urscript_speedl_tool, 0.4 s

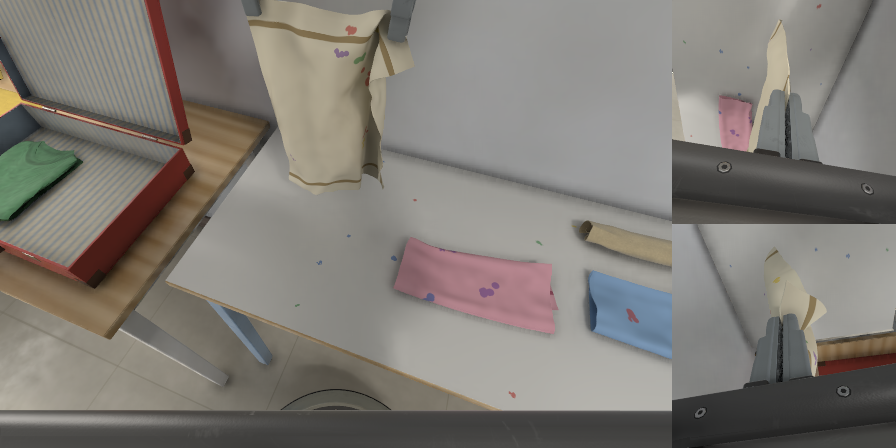R 74 179 407, -4 99 9, -35 7 -94, 2. L -106 179 473, 12 99 3, 35 -7 93, 2. Base. Head 0 55. Camera 566, 0 82 57, 100 0 0

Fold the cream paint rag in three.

speedl(in_tool([0.000, 0.000, 0.000, 0.00, 0.00, 0.00]), a=5) # right
rq_move(249) # right
speedl(in_tool([0.000, 0.000, 0.000, 0.00, 0.00, 0.00]), a=5) # left
rq_move(248) # left
set_base([0.000, 0.000, 0.000])
set_head([0.00, 0.00])
